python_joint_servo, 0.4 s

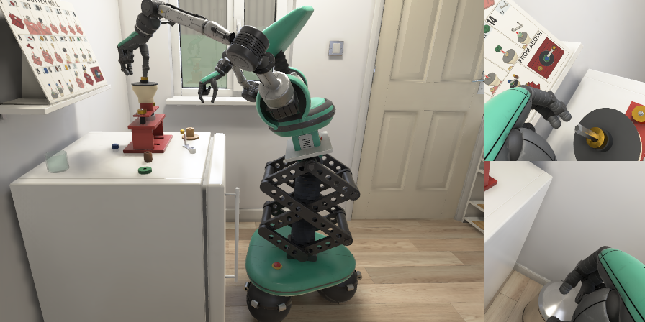R joints 85 49 -40 133 70 -100 60, 459 -104 961, -2 15 -99, 98 20 1, 17, tips 15 24 124, 15 70 125, 7 43 74, -10 41 66, -21 39 60. L joints -5 131 42 81 124 -69 1, 594 307 1117, 2 2 -100, -95 31 -1, 56, tips 15 -11 124, 24 -82 125, 6 -82 125, -10 -40 65, -21 -39 57. Torso joints 119. Base. Camera 56 1368 1219, 15 -93 -35, -99 -16 2
right.servo_j([1.489, 0.856, -0.692, 2.319, 1.224, -1.740, 1.045])
right.gripper.move(0.017)
right.move_thumb(0.015, 0.024, 0.124)
right.move_index(0.015, 0.070, 0.125)
right.move_middle(0.007, 0.043, 0.074)
right.move_ring(-0.010, 0.041, 0.066)
right.move_little(-0.021, 0.039, 0.060)
left.servo_j([-0.088, 2.285, 0.742, 1.410, 2.165, -1.200, 0.014])
left.gripper.move(0.056)
left.move_thumb(0.015, -0.011, 0.124)
left.move_index(0.024, -0.082, 0.125)
left.move_middle(0.006, -0.082, 0.125)
left.move_ring(-0.010, -0.040, 0.065)
left.move_little(-0.021, -0.039, 0.057)
torso.move(0.119)
base.move(0.000, 0.000, 0.000)

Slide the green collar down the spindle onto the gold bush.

right.servo_j([1.490, 0.856, -0.692, 2.319, 1.225, -1.741, 1.046])
right.move_thumb(0.015, 0.025, 0.124)
left.servo_j([-0.187, 2.183, 0.717, 1.281, 2.154, -1.180, -0.186])
left.move_thumb(0.015, -0.010, 0.124)
left.move_ring(-0.010, -0.040, 0.066)
left.move_little(-0.021, -0.039, 0.059)
